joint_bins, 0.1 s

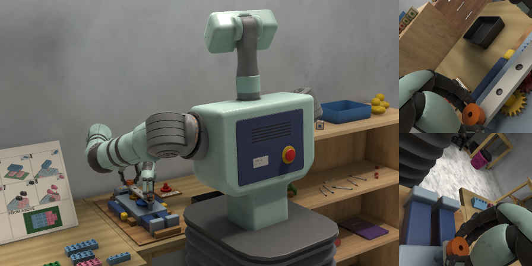R joints 76 10 -70 63 134 -89 -53, 396 112 101, -1 1 -100, -75 66 1, 21, tips 14 23 104, 20 56 105, 5 56 105. L joints 64 26 -41 49 121 -98 -48, 562 102 99, 0 -1 -100, 19 98 -1, 24, tips 13 -21 104, 20 -58 105, 5 -57 105. Torso joints 302. Base. Camera -1023 862 754, 80 -54 -27, -56 -83 -2

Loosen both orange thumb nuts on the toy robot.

127 129 128 130 127 130 129 70 128 128 128 128 129 128 128 128 128 127 129 128 132 126 131 132 48 128 122 126 128 131 127 128 131 127 128 128 128 128
